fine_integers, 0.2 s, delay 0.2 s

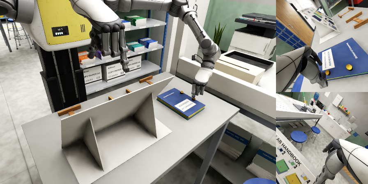R 585 -89 391, 0 0 -100, 98 18 0, 71, tips 9 -10 133, 17 107 136, 7 47 81, -11 43 72. L 580 436 63, 4 0 -100, -30 95 -1, 15, tips 16 -29 122, 17 -73 124, 6 -47 79, -11 -43 71. Base. Camera 936 -310 565, -61 57 -55, 66 75 4
58508,-8862,39141,20101,24106,-17,7135,871,-1039,13292,1696,10707,13585,652,4723,8062,-1089,4336,7152,57981,43632,6294,-4688,30704,-132,1451,1626,-2945,12165,1746,-7320,12357,632,-4712,7944,-1061,-4307,7095,0,0,0

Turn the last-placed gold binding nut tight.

58515,-8857,39129,20110,24118,-14,7194,931,-1054,13317,1689,11169,13385,629,4693,8110,-1027,4309,7133,61377,38794,6329,-3457,30809,-179,1464,1606,-2844,12173,1742,-7256,12349,624,-4719,7949,-1059,-4295,7110,0,-2,741
